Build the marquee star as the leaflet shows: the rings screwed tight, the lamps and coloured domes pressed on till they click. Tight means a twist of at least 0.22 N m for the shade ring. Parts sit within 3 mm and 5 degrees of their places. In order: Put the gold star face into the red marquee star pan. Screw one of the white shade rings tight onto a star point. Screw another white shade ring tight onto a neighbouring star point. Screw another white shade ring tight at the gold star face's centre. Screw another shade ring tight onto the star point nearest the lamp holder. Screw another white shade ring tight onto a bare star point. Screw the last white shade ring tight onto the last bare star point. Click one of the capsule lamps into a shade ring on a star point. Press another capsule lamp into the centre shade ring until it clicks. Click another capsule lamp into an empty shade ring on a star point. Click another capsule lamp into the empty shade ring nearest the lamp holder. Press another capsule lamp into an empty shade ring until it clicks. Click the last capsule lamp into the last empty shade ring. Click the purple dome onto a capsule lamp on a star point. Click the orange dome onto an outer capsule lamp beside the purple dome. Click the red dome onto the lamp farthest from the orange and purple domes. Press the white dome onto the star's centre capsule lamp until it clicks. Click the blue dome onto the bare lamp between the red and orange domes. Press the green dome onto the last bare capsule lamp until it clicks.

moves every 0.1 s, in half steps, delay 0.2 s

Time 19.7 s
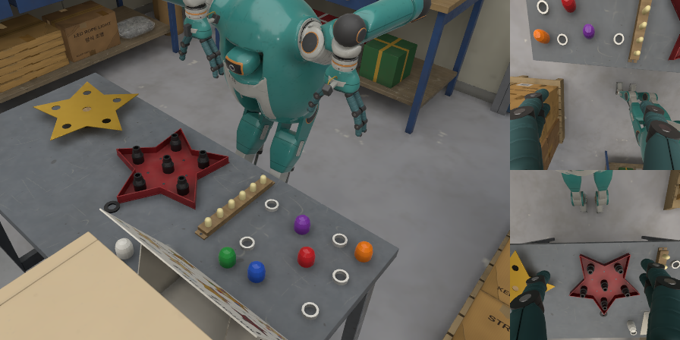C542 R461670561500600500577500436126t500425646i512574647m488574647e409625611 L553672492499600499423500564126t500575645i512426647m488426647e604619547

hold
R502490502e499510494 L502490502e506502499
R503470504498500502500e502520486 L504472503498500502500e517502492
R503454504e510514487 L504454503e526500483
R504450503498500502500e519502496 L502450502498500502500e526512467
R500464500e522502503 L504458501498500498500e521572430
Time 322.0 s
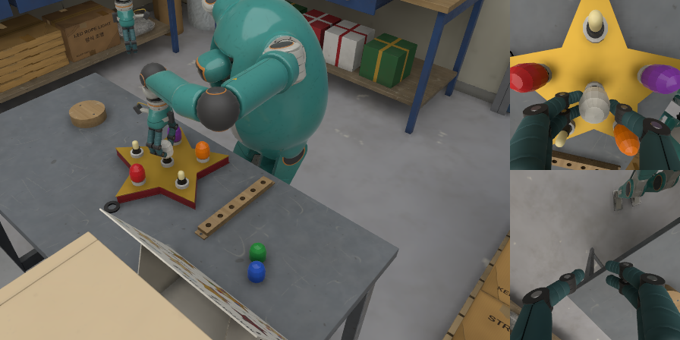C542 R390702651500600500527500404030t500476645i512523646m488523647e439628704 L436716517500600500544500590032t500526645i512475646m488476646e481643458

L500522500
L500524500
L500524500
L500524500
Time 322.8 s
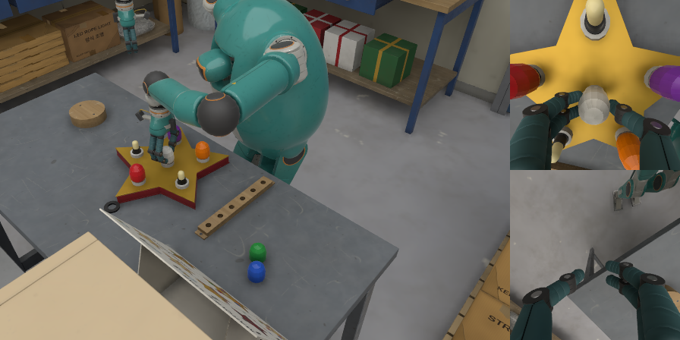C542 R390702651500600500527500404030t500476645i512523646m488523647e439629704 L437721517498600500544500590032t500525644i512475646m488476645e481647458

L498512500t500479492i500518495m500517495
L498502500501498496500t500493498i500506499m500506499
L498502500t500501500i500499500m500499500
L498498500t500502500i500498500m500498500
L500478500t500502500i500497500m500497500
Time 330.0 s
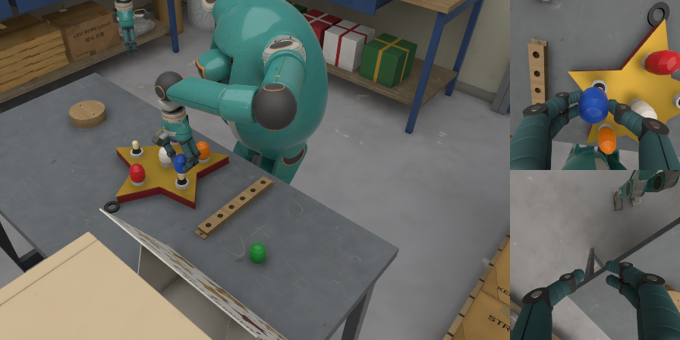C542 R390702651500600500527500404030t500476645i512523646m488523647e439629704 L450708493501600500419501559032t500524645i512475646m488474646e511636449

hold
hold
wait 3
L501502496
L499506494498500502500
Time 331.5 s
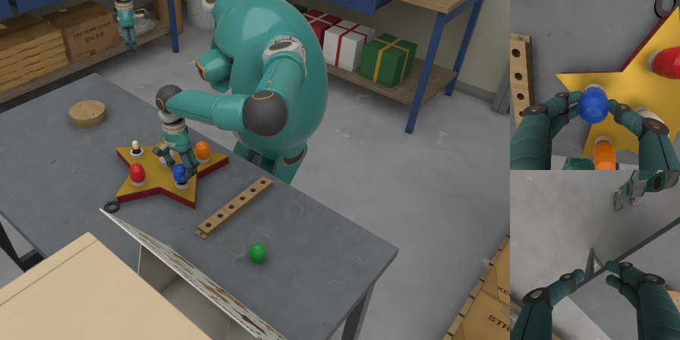C542 R390702651500600500527500404030t500476645i512523646m488523647e439628704 L449718493500600499419500559032t500524645i512475646m488474646e507640449

L500524500
L500524498
L500524498
hold
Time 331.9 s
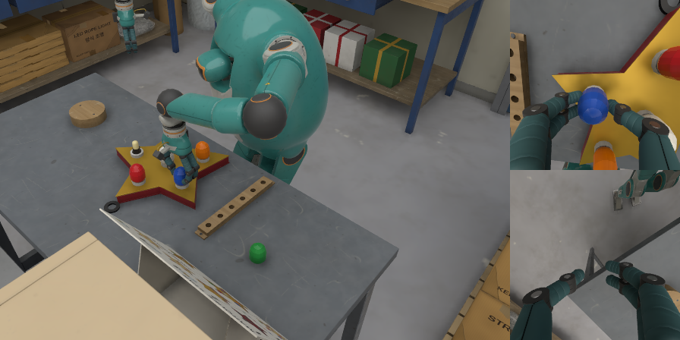C542 R390702651500600500527500404030t500476645i512523646m488523647e439628704 L449721494499600499419500559032t500524644i512475646m488474646e506641449

hold
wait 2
L500510498t500486495i500512497m500513497
L500502498502498498500t500500501i500501500m500501500
L500502498t500501500i500499500m500499500
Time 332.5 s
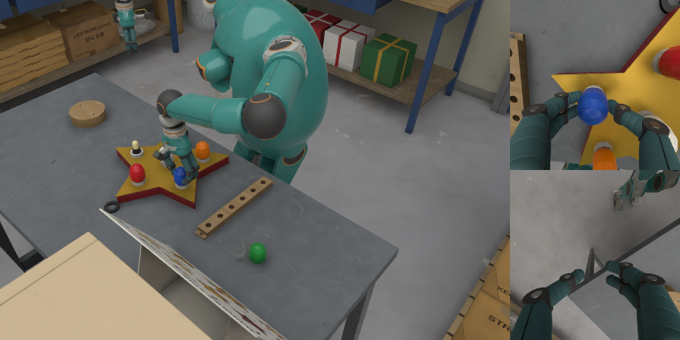C542 R390703651500600500527500404030t500476645i512523646m488523647e438629704 L449721494499600499419500559032t500523644i512475645m488474646e506642449

L500498498t500502500i500497500m500497500
L500480500t500503499i500496500m500497500
L500456500t500499499i500499500m500501500
L500438500500502500500t500507500i500493500m500494500
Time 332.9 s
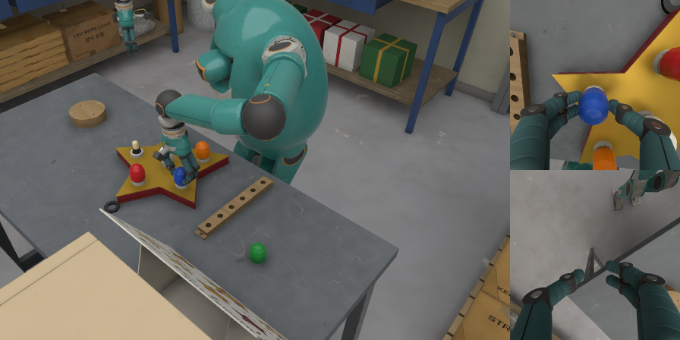C542 R390702651500600500527500404030t500476645i512523646m488523647e439628704 L449721494500600500419500558037t500527645i512473646m488472646e506642449

L503430496t500508501e518462504
L514424482t500509502i500494501
L531428464500500500500t500505501i500496501m500496501
L554456441
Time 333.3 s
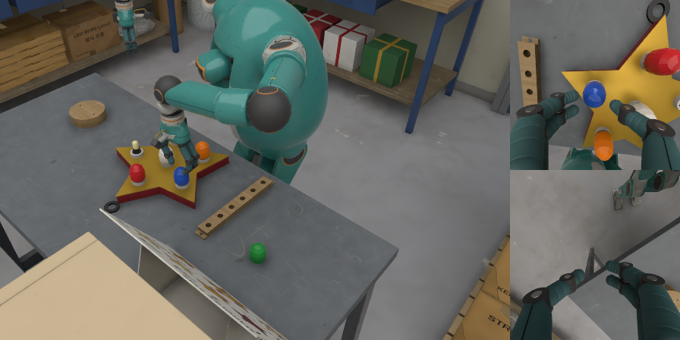C542 R390702651500600500527500404030t500476645i512523646m488523647e439628704 L450709493500600500419500559047t500532644i512468646m488468646e509636450

L573486423t500501500
L580500416
L578500413
L576500415
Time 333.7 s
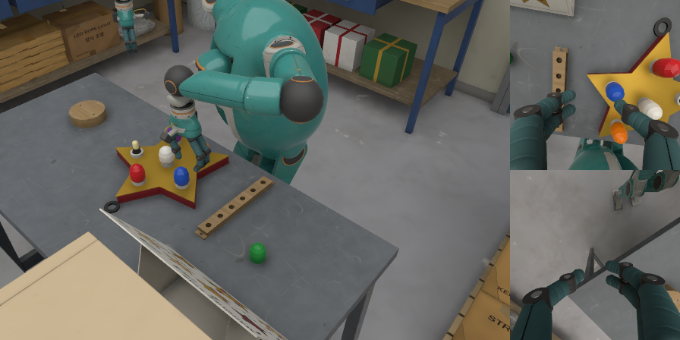C542 R390702651500600500527500404030t500476645i512523646m488523647e439628704 L460699481500600500419500559055t500537645i512464647m488464647e528631450

L576500415
L578500415
L578500413500500500500
L578500413e562498536
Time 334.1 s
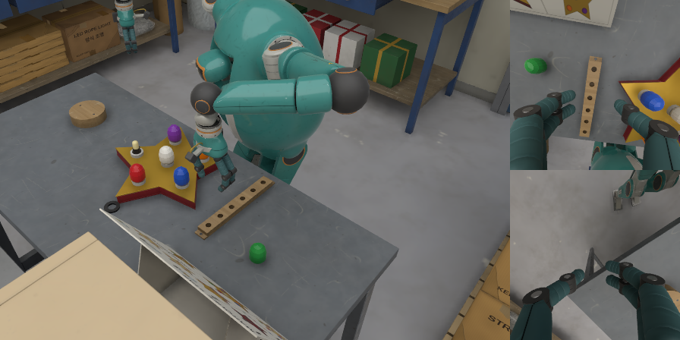C542 R390702651500600500527500404030t500476645i512523646m488523647e439628704 L477699463500600500419500559055t500537645i512464647m488464647e551629456

L576502415
L571512419500500500500
L566526428
L544562453
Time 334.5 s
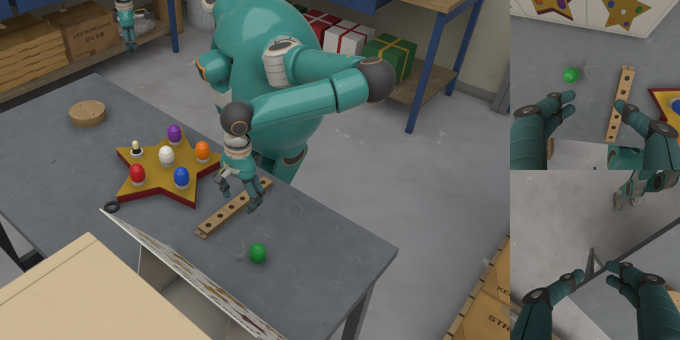C542 R390702651500600500527500404030t500476645i512523646m488523647e439628704 L493699444500600500419500559055t500537645i512464647m488464647e565627464

L521590477
L505584493
L500558498
L500528500
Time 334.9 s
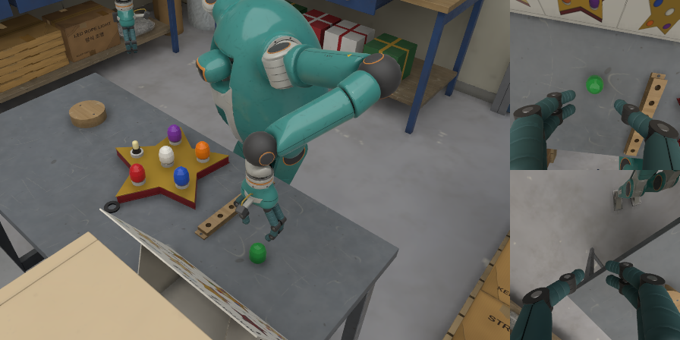C542 R390702651500600500527500404030t500476645i512523646m488523647e439628704 L503711433500600500419500559055t500537645i512464647m488464647e566627465

L500510502
hold
hold
hold
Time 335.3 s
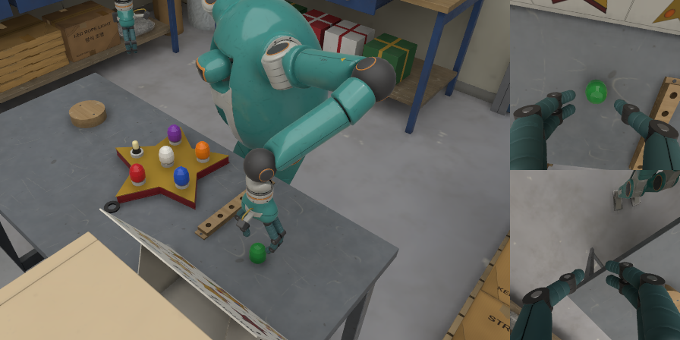C542 R390702651500600500527500404030t500476645i512523646m488523647e439628704 L503719433500600500419500559055t500537645i512464647m488464647e563627464

hold
hold
L498516500
L498534502
L498544502
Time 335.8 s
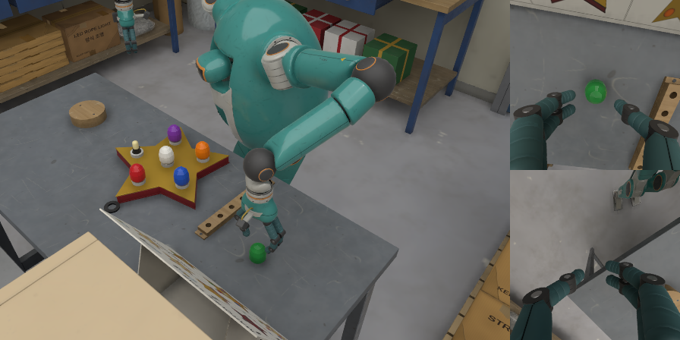C542 R390702651500600500527500404030t500476645i512523646m488523647e439628704 L503719433500600500419500559055t500537645i512464647m488464647e563627463

L500542502t500496500i500504500m500505500
L500538500t500495500i500505500
L500532500t500495500i500505500m500505500
L500518500t500495500i500505500m500506500
